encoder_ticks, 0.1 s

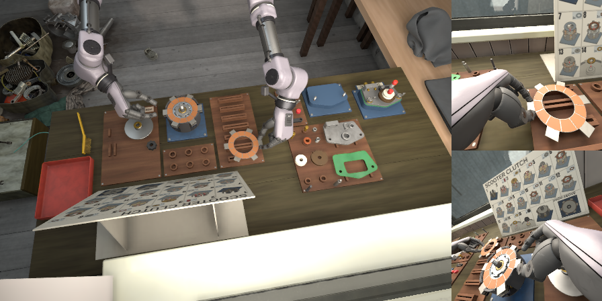R joints -19 -3 98 56 -45 2, 358 -79 102, 4 86 -51, 98 -13 -14, 15, tips 15 26 124, 22 68 126, 5 44 74, -11 40 66, -27 38 60. L joints 7 10 65 45 -38 -4, 490 263 21, 4 -52 -85, -98 -18 6, 6, tips 15 -32 124, 22 -61 126, 5 -45 62, -12 -43 55, -28 -41 51. Torso joints 684. Base. Camera 863 85 814, -41 6 -91, 15 99 0
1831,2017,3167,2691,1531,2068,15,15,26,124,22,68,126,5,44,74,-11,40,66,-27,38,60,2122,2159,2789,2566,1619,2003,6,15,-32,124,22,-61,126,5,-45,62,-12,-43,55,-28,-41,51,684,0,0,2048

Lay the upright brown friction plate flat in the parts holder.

1831,2017,3167,2691,1531,2068,15,15,26,124,23,68,126,5,44,75,-11,40,67,-27,38,60,2122,2158,2789,2565,1620,2003,7,15,-31,124,22,-62,126,5,-45,62,-12,-43,55,-28,-41,51,684,0,0,2048
